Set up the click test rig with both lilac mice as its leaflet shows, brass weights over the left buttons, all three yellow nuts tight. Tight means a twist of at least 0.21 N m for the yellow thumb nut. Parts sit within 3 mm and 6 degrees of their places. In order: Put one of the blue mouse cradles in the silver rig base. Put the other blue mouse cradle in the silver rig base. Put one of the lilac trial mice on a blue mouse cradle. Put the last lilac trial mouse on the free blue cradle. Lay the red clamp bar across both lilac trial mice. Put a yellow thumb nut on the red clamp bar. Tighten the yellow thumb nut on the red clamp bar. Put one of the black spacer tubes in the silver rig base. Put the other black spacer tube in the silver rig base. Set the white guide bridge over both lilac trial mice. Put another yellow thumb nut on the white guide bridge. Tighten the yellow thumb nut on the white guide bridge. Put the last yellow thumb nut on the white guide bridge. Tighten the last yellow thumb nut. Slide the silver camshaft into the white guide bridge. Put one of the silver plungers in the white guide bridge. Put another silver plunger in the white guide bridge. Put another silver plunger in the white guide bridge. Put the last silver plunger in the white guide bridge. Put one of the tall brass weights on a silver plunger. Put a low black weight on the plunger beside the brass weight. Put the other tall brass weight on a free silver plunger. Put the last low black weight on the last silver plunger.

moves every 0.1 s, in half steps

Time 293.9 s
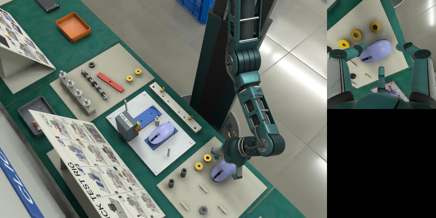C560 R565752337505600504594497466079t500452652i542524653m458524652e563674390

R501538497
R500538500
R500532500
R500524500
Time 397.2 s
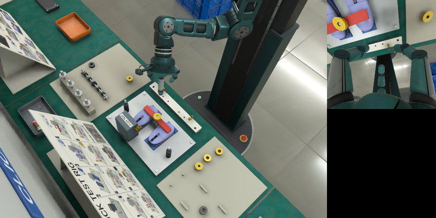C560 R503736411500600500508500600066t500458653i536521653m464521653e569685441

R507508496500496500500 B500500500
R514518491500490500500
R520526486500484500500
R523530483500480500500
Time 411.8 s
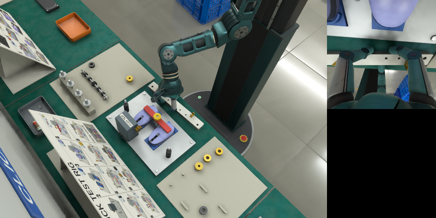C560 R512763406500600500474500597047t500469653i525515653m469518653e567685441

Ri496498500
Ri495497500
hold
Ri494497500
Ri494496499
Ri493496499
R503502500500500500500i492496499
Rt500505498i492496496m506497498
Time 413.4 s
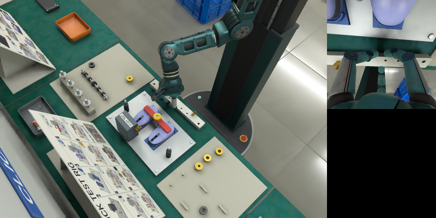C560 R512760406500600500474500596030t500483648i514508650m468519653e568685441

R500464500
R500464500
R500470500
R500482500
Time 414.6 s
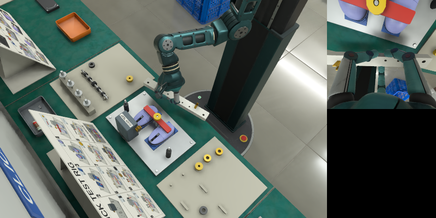C560 R510747402495600497448500586030t500483648i514508650m468519653e567684440

R488482473498444513500
R489484475497444515500
R491484476497444515500
R490486479497444518500
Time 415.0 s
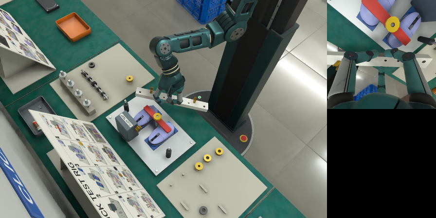C560 R507743396486599491418493556030t500483648i514508650m468519653e562684438

R492488481497444521500
R493490480498446525500
R493490480499448527500
R493490482500448528500
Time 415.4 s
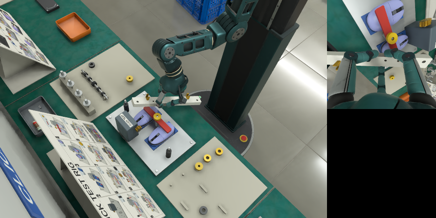C560 R505741392472594481405476519030t500483648i514508650m468519653e562684437

R493490482503448529500
R495490481508450528500
R493490480510450528500
R492490481513448528500
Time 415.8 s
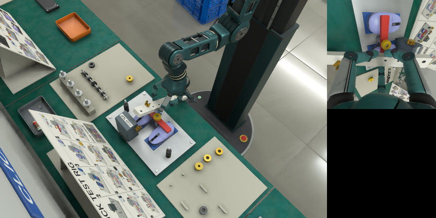C560 R503739387462588473412456480030t500483648i514508650m468519653e564684437

R490490479515448527500
R490490479519450523500
R490490479522450520500
R490490479522448520500
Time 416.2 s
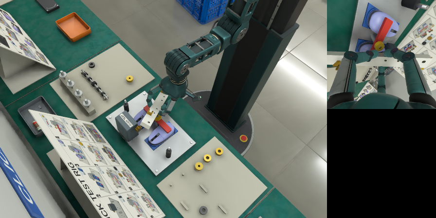C560 R501737383458586470436448443030t500483648i514508650m468519653e563684435

R489490478524448519500
R491490476524450516500
R491490476527450514500
R488490476529448510500
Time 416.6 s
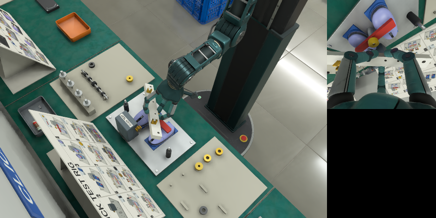C560 R499736378460587470470457415030t500483648i514508650m468519653e560683430

R488494476531450505500
R488496473531450500500
R488496473533452493500
R487500475534456484500
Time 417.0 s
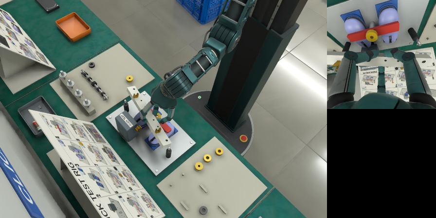C560 R496735372473594479504480402030t500483648i514508650m468519653e554680421

R487506475533462480500
R489514481529474478500
R495518488523486478500
R498512494516494484500
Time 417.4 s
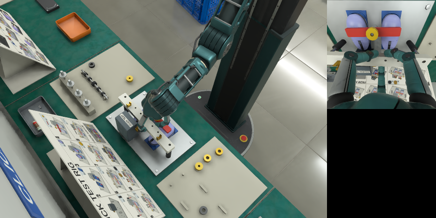C560 R495739369492600496520497402030t500483648i514508650m468519653e544673407

R499506498509498492500
hold
hold
hold
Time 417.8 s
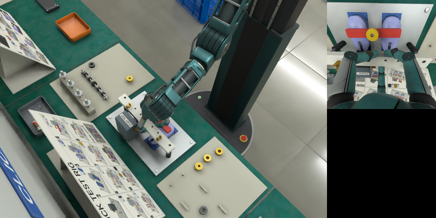C560 R495740369494600498520499402030t500483648i514508650m468519653e541670404

hold
hold
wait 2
R500500500
R499504498500500503500
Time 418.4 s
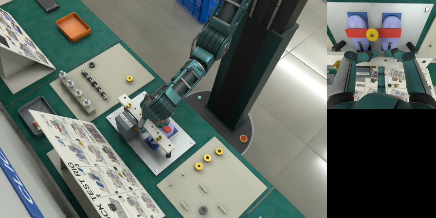C560 R495740369494600498520499402030t500483648i514508650m468519653e541671404

R497504497
R499504498
R500504500
R500504500
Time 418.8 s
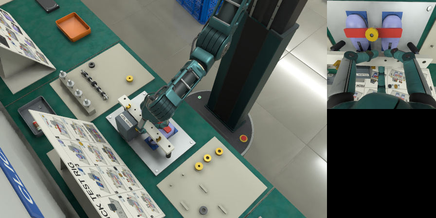C560 R494741369493600498520499402030t500483648i514508650m468519653e541670404

R497508500
R497512500
R497510500
R499506498
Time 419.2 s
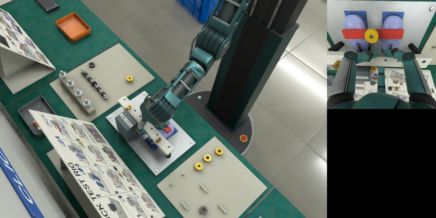C560 R494744369493600498520499402030t500483648i514508650m468519653e541670403

R502502499
R504502499
R504502502
R500502503
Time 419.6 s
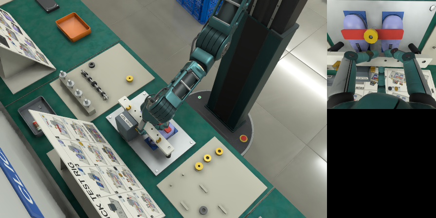C560 R494744369493600498520499402030t500483648i514508650m468519653e541670404

R499502498
R499500493
R499504496
R499508498
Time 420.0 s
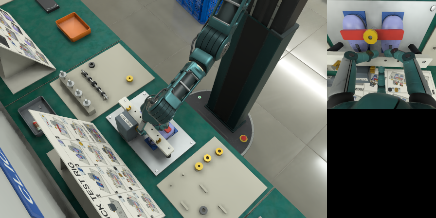C560 R494745369493600498520499402030t500483648i514508650m468519653e540669403

R499512498
R499512498
R499508498
R499504498
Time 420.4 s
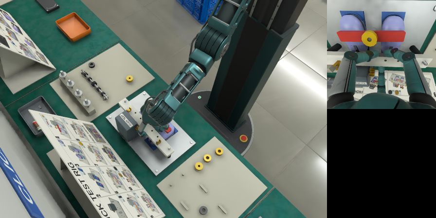C560 R494747369493600498520499402030t500483648i514508650m468519653e540669402

hold
R499500498
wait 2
R499502498500500500500t500505497i483490489m528484487
Rt500492502i499499498m515491495
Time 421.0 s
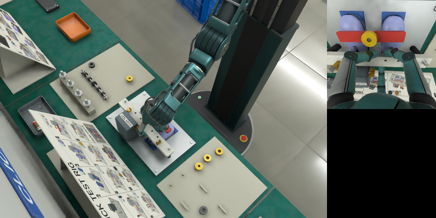C560 R494748369493600498520499402030t500483648i514508650m467519653e540668402

Rt500477504i518510502m499500499
Rt500473505i525514503m494504500
Rt500479503i526515502m492505500
Rt500491501i514508501
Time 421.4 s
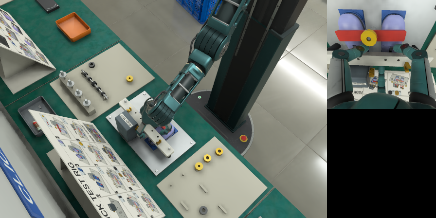C560 R494748368493600498520499402072t500455653i538522653m462522653e540668402

Rt500498500i504502500m498501500
hold
R500500500
hold
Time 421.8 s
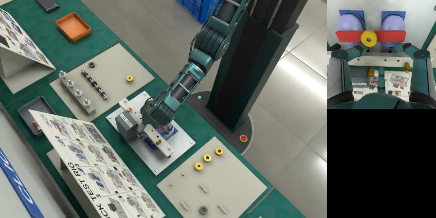C560 R494748368493600498520499402074t500455653i540523653m461523653e540668402

R500496500
R500492500
R500482500
R500466500
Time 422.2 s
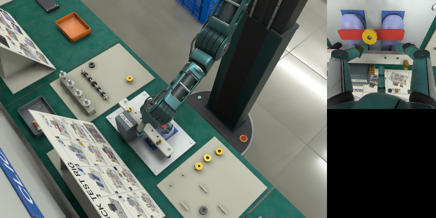C560 R494745368493600498520499402074t500455653i540523653m461523653e540669402

R501458502
R501460502
R500470500
R499486498
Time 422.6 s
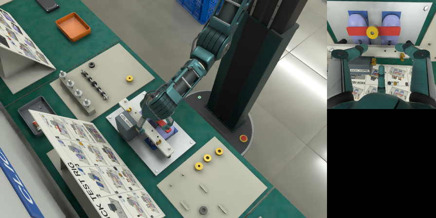C560 R494737368493600498520499402074t500455653i540523653m461523653e542671404

R500496500
R500500500
hold
R500498500498500501500t500506500i495497500m505497500
R500490503495500507500t500511500i490494500m510494500
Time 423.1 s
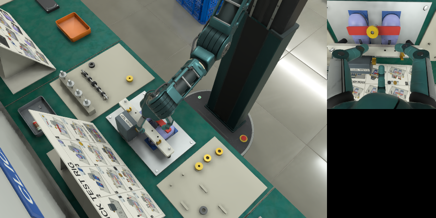C560 R494737368492600497520499402068t500458653i537521653m463521653e542671404

R498482513491498511500t500512500i489494500m511494500
R491476526489492512500t500511500i489494500m510494500
R482480550492486506500t500506499i493496498m507496498
R471492574502476499500t500502500i498499500m502499500
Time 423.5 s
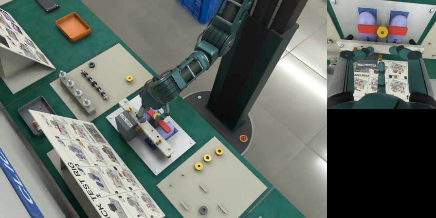C560 R491732376487599490528494404042t500471652i525515652m475515652e547676413

R464506588508468494500t500503499i496498499m504498499
R463516586508466491500t500510497i488493496m512493496
R466520581505466490500t500502500i498499500m502499500
R469522578504466492500t500498501i503502501m497502501
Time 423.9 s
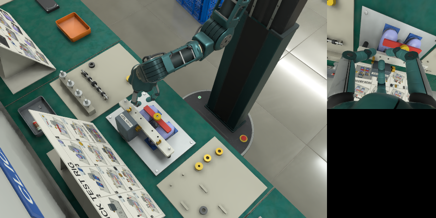C560 R484736395497600492552495414030t500475651i520511651m480511651e547679423

R471526577502464493500t500495502
R471526577502464493500m497502501
R470526580500464494500
R466526581500464497500
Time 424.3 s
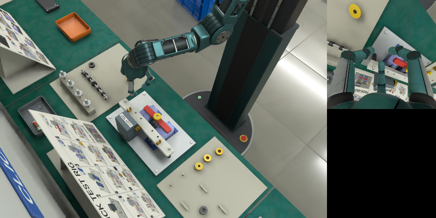C560 R477742412504600493573492432039t500472653i524514652m476514652e548681431

R466528584502464496500
R466528586502466496500
R469526581500472497500
R474522566500478500500
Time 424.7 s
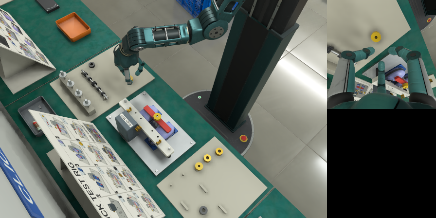C560 R470748430509599494586489450039t500472653i524514652m476514652e545681436

R482514547500486500500
R489508527500492500500
R495504512
hold
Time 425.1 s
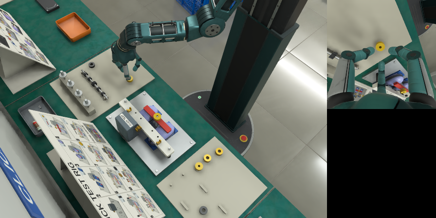C560 R468749435509599495589489455039t500472653i524514652m476514652e543680438

hold
hold
hold
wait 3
R501514502
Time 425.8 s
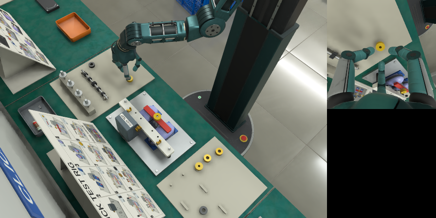C560 R468750435509599495589490455039t500472653i524514652m476514652e543680438

R501530502502500499500
R498538501
R500540500
R500534500
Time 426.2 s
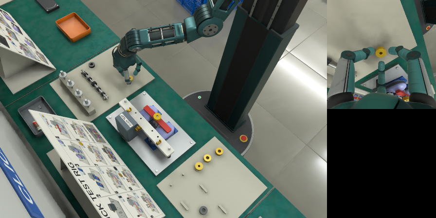C560 R468758436510599495589489455039t500472653i524514652m476514652e541679438

R500524500
R500512500
R500506500
hold
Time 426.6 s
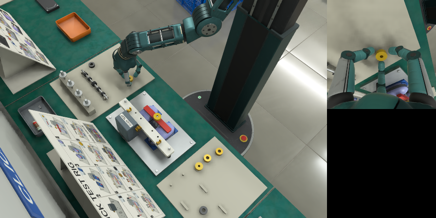C560 R468761436510599496589489455039t500472653i524514652m476514652e540679438

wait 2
Rt500505500i497498500m504498500
hold
Rt500505500i497498500m504498500
Rt500505500i497498500m504498500
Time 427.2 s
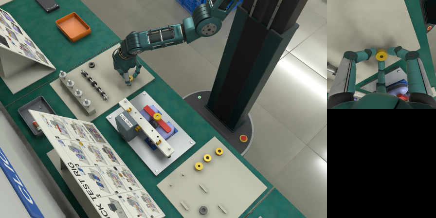C560 R468761436510599496589489455031t500477653i522513652m479512652e540679438

Rt500505500i497498500m504498500
Rt500505500i497498501m504498500
Rt500501500i499500501m501500500
Rt500506497i493496497m507496496
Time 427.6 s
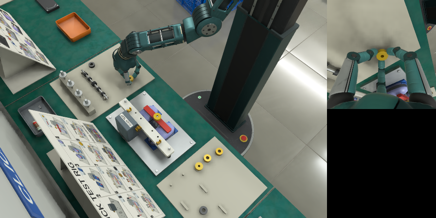C560 R468761436510599496589489455026t500480653i520512653m481511653e540679438

Rt500512494i486492492m514492492
Rt500516492i481489489m519489489
hold
R500496500t500510496i488493494m512493495
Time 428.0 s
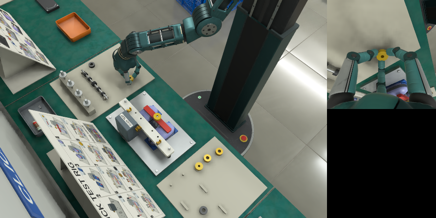C560 R468761436510599496589489455023t500482652i519511652m483510651e540679438

R500490500
R500484500
R500480500m512493494
R502478499
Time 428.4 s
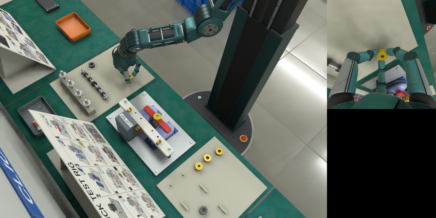C560 R468757436510599495589489455023t500482652i519511652m483510652e541679438

R502478499
R500480500
R498486501
hold
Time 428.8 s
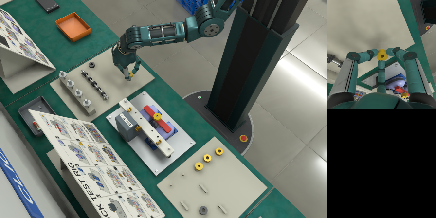C560 R468753436510599496589489455023t500482652i519511652m483510652e542680438

R500498500
hold
hold
R500494487500496500500
R498486470500492500500
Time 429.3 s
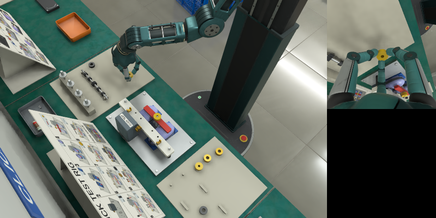C560 R468752434510599496590489457023t500482652i519511652m483510652e542680438

R498476452501486502500
R499470440501478502500
R500468432500472500500
R498466429498470501500
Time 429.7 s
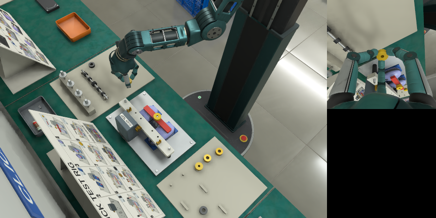C560 R468746420509600498596490473023t500482652i519511652m483510652e543680435

R498466429498470501500
R498466429500470500500
R496466427500470500500
R499470428498472501500
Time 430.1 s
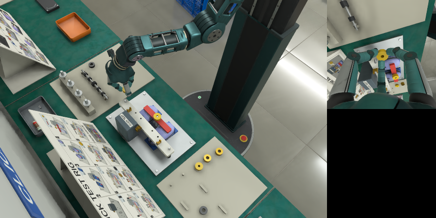C560 R467738405509600500600491495023t500482652i519511652m483510652e541679430

R498482436498478501500
R500496453500484500500
R499506474500492500500
R499512490
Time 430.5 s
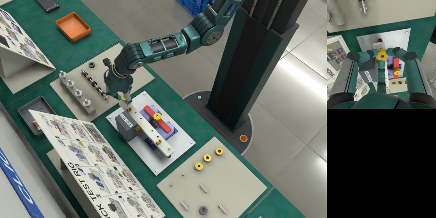C560 R467738396508600501600492505023t500482652i519511652m483510652e539677426

hold
R500502500498500501500
Ri487492493m512494494
hold
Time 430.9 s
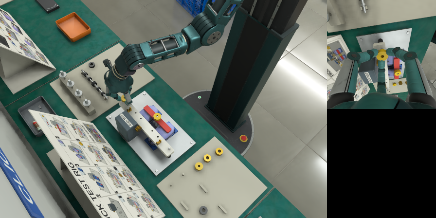C560 R467739396508600501600492506023t500482652i519511652m483510652e539677426

hold
Rm512494494
Rm512494494
Rm512494494
Rm512495494
Rm512495494
Rm512495494
R498502501m512495494
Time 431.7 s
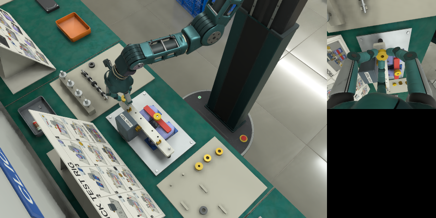C560 R467739396508600501600492505023t500482652i519511652m483510652e539677426

R500504503m512495494
R501506502m512495494
R500506500m512495494
R500506500m512495495
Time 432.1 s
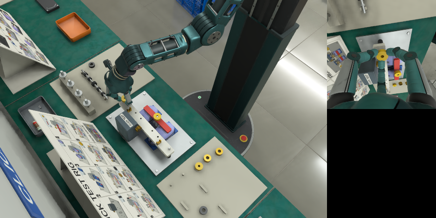C560 R467740396508600501600492505023t500482652i519511652m483510652e539677426

R500506500m512495495
R500508500m512495495
R500508500500502500500m512495494
R500506500500510500500m512495494
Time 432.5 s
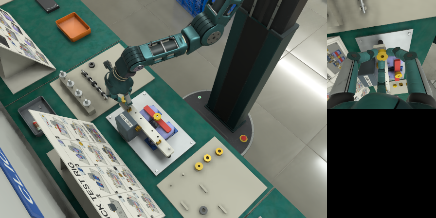C560 R467742396508600501600492505023t500482652i519511652m483510652e539677426

R500502500500524500500m512495494
R498502501500548500500t500510495i486492492m513494494
R500502503500572500500i487492493m512495495
R500502503500592500500i486492493m513494494
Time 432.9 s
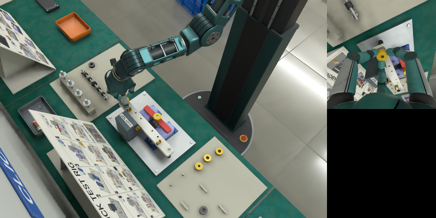C560 R467742396507600497595492471023t500482652i519511651m483510652e537676424

R500502503500608500500t500512494i484491492m515493493
R501500502500614500500t500513494i483490491m517492492
R501500502502616499500t500514493i482489490m518492491
R501500502500616497500m518492491
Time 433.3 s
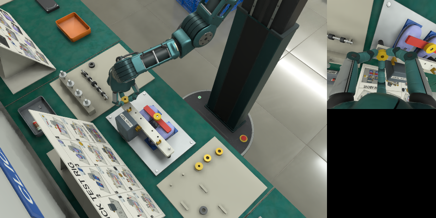C560 R467742397503600492542492410022t500482652i519511651m483510652e529670417

R501500502500616500500m517492492
R501500502500616500500m517492492
R501500502500616500500m517492492
R500500500499616498500m517492492
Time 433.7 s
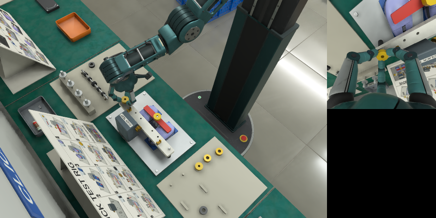C560 R467742397496600493457492410022t500482652i519511651m483510652e517660414

R500500500499616498500m517492491
R500500500499616498500m517492492
R500500500499618498500m517493492
R500500500498618501500m517493491
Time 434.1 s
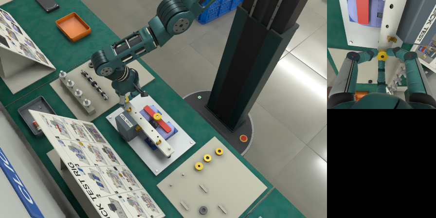C560 R468742397492600499403492475022t500482652i519511651m483510652e510655416

R500500500498616501500m517493491
R499500498498616501500m517493491
R499500498498618501500m517493492
R497500500497618503500m517493492
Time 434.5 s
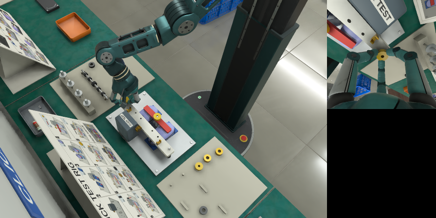C560 R468742396494600506419492558022t500482652i519511651m484510652e517664424

R497500500497618503500m517493492
R497500500498618501500m517493491
R497500500500616503500m517493491
R497500500500618503500m517493491
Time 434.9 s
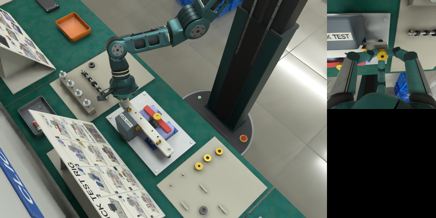C560 R468742396501600509493491599022t500482652i519511651m483510652e528673428

R498500501500618503500m517493491
R497500503501612504500m517493491
R498500501501604504500m517493491
R498498501500572506500m517493492
